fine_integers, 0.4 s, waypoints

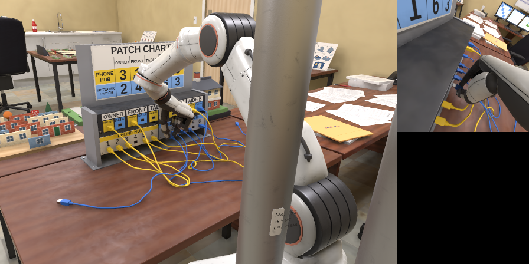R 789 94 76, 22 10 -97, 37 -93 -1, 1, tips 21 51 176, 22 82 178, 9 65 89, -15 62 79, -32 59 72. Base. Camera -305 305 508, 90 -26 -36, -27 -96 2
78904,9441,7644,-30101,-5776,-3655,64,2126,5139,17628,2248,8210,17786,944,6455,8872,-1453,6157,7889,-3160,5949,7166,0,0,0

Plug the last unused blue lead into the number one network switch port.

79170,9459,7552,-30105,-5771,-3637,0,2252,6110,17313,2358,7270,17481,943,6461,8817,-1473,6183,7861,-3085,5939,7158,-18,-6,-1
